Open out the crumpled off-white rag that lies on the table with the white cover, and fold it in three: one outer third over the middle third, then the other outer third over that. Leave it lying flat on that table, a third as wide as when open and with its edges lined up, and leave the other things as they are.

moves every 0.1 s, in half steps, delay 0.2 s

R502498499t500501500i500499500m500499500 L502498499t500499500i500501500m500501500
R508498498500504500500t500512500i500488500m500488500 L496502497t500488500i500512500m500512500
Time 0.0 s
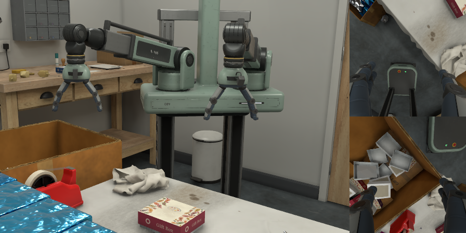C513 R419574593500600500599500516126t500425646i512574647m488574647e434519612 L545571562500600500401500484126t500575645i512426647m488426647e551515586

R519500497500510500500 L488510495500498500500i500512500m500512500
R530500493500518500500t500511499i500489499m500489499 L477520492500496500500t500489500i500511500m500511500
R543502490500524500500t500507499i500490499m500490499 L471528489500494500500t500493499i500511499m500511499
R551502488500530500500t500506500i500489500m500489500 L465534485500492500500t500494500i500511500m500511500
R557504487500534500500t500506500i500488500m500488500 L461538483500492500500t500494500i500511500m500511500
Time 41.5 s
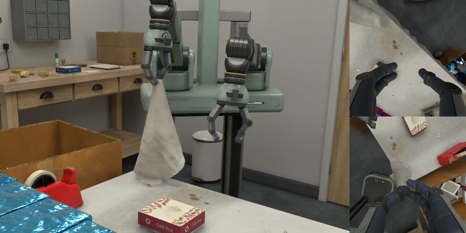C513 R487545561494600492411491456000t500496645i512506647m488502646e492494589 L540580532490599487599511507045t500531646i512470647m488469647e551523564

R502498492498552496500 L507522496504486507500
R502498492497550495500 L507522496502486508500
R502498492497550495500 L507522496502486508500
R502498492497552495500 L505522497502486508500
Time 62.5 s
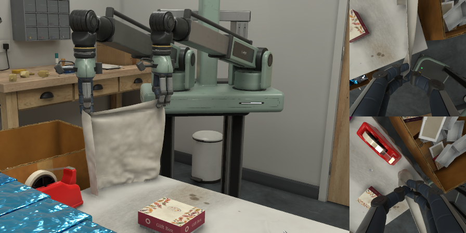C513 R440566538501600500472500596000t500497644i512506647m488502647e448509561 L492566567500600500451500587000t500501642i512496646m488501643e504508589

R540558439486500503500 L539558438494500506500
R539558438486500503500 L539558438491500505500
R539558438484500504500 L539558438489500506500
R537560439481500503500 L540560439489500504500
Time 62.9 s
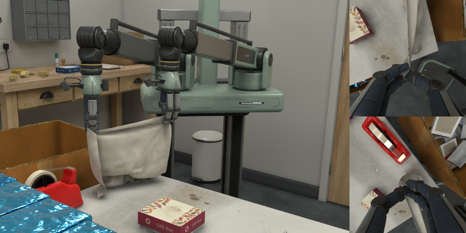C513 R446576528499600495472505596000t500497644i512506647m488502647e453517555 L497576557498600498451501587000t500501642i512496646m488501643e510517581

R540558439480500504500 L540560439487500505500
R539560442478500505500 L540560439486500503500
R539560442478500505500 L538560440483500502500
R539562442476500506500 L538562440483500502500
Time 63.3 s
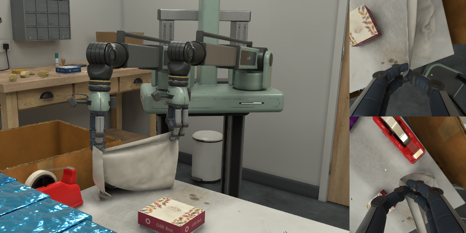C513 R452586518497599485472513595000t500497644i512506647m488502647e459526551 L503586547495600492451505587000t500501642i512496646m488501644e516526575

R536560441475500505500 L538562440482500505500
R536562441474500503500 L539562442481500508500
R537560443473500501500 L539560442481500511500
R535558447472500499500 L536558446483500511500
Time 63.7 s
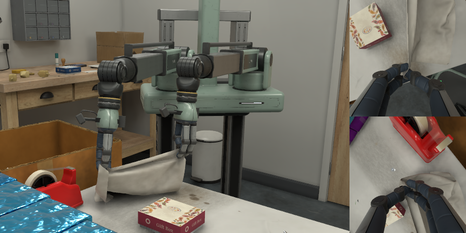C513 R458596508494596473471524593000t500497644i512506647m488503647e466536549 L509596537493598483451512586000t500501642i512496646m488501644e522535571

R530550454475500500500 L533550452483500511500t500476483m500516490
R521534468 L523534467
R512518484491500500500
hold
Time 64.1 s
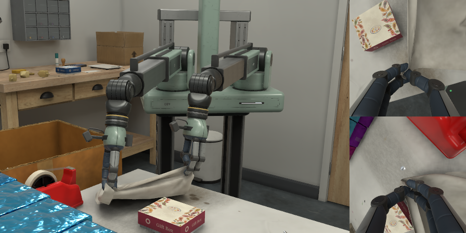C513 R463605499494591460471537588000t500497644i512506647m488503647e470547548 L514605528488596474450517585000t500500642i512496647m488503642e530545568

R502498499497500499500
hold
hold
hold
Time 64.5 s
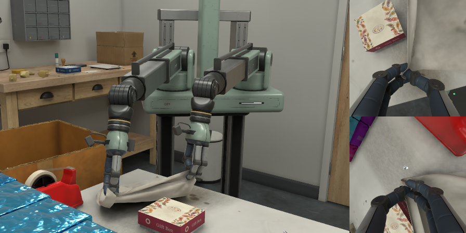C513 R464607497495590458471539587000t500497644i512506647m488503647e472550548 L515607527487595472450518585000t500500642i512496647m488503642e532547567

R492482514506504499500 L493482515504500500500
R482466530511508496500 L482466530510498497500
R471444548521512493500 L471446548516498496500
R465432560526514493500 L465434560519496494500
R465424565530516493500 L462424569522496495500
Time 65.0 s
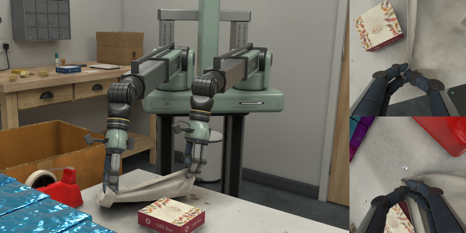C513 R463605499495591460473538589000t500497644i512506647m488503647e471548548 L514605528487596474450516585000t500500642i512496647m488503642e531545568

R466422567528518494500 L462422573523496492500
R471420564526518493500 L465420574521498493500
R476420561522518495500 L466422576519498492500
R481420556520518496500 L467422577516500491500
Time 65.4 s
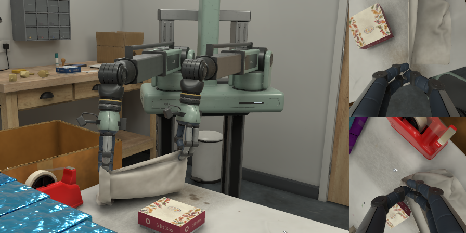C513 R457594509496596473482525595000t500497644i512506647m488503647e465536550 L508594539491598484448509585000t500500642i512495647m488504642e524535571

R482422555521518497500 L468422579515500490500
R482422555521518497500 L470422578513500491500
R482420555519520497500 L469420576513500491500
R477418558516518496500 L467420573511500494500m500516490
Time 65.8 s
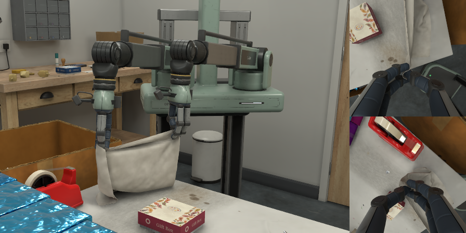C513 R454582519497599485492514599000t500497644i512506647m488503647e462524552 L503582551495600493448503586000t500500642i512495647m488504642e517524577

R471418559514518497500 L461418571509500495500
R462416560511518496500 L460416568
R459418559509518495500 L458418564
R461424553507516496500 L462424555
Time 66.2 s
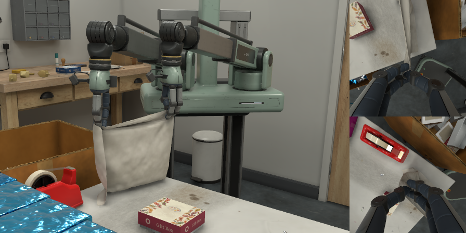C513 R450569528498600495502505600000t500497644i512506647m488503647e458513555 L498570563500600499448500586000t500500642i512495647m488504642e510513585

R466436546505514497500 L469436547
R478458530 L481458531
hold
L497492506
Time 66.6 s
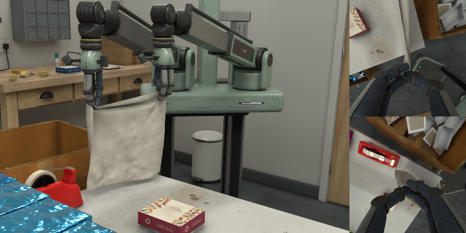C513 R444558537500600499511501599000t500497644i512506647m488503647e452503560 L491558572500600500448500586000t500500642i512495647m488504642e505503592

R501496502
hold
hold
hold
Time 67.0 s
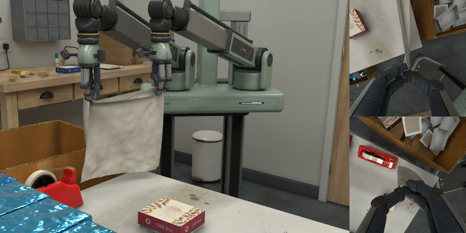C513 R442555539500600500513500599000t500497644i512506647m488503647e450501562 L490555574500600500448500586000t500500642i512495647m488504642e503501594

hold
hold
hold
hold
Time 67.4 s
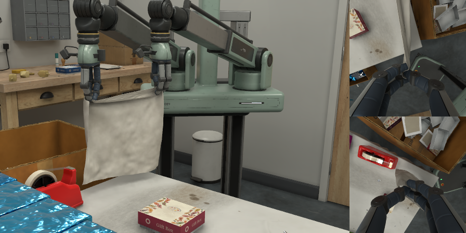C513 R442555539500600500513500599000t500497644i512506647m488503647e451500562 L489555574500600500448500586000t500500642i512495647m488504642e503501594

R502498499500502500500
hold
hold
hold
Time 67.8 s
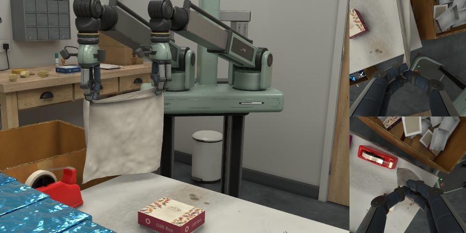C513 R442555539500600500513500599000t500497644i512506647m488503647e451500562 L489555574500600500448500586000t500500642i512495647m488504642e503501594

hold
hold
hold
hold
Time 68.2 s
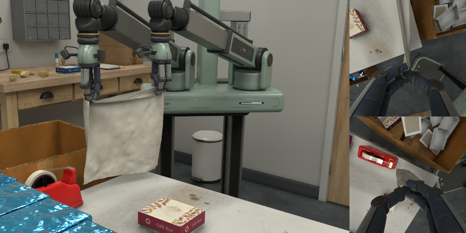C513 R442555539500600500514500599000t500497644i512506647m488503647e451501561 L489555574500600500448500586000t500500642i512495647m488504642e503501594

hold
hold
hold
hold
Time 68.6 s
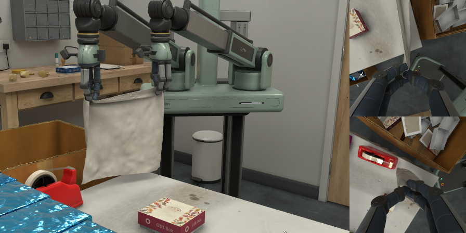C513 R442555539500600500514500599000t500497644i512506647m488503647e451501561 L489555574500600500448500586000t500500642i512495647m488504642e503501594

hold
R511508508500496500500 L511508508500498500500
R518518513500492500500 L518518513500496500500
R525530516500490500500 L525530516500494500500
